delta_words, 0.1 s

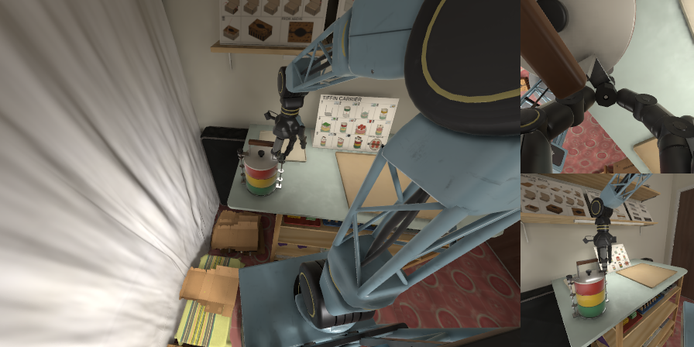R 98 474 537, 0 100 0, 67 0 74, 21, tips 0 -25 176, 30 99 175, 0 19 179, -30 99 175. Base. Camera 697, 0 74 67, 100 0 0

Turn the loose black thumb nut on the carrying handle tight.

R left 1 down 1 away 1 tipaway 0 open 1t500500499i500500500m500500499r500500500 B500500500
